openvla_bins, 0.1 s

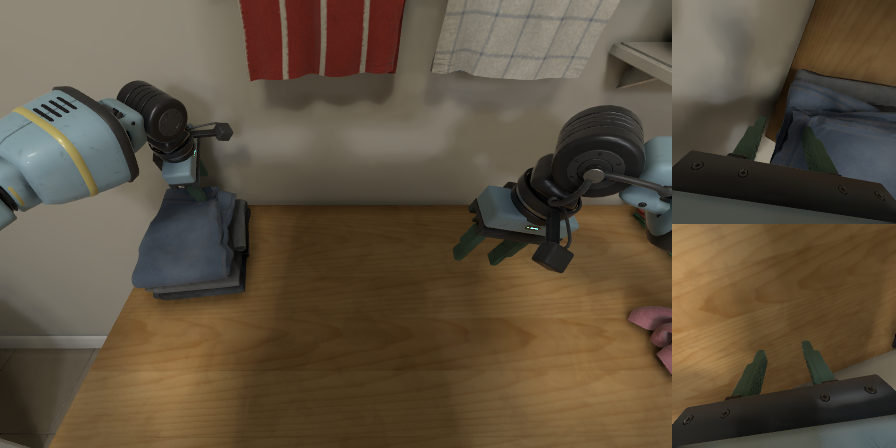R 216 45 481, -21 56 80, -98 -14 -15, 49. L -282 -84 663, -5 40 92, 14 91 -39, 50. Base. Head 0 45. Camera 521, 0 -71 -71

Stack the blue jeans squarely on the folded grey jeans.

128 128 128 128 128 128 114 128 125 124 128 127 127 126 128 128 128 128 128
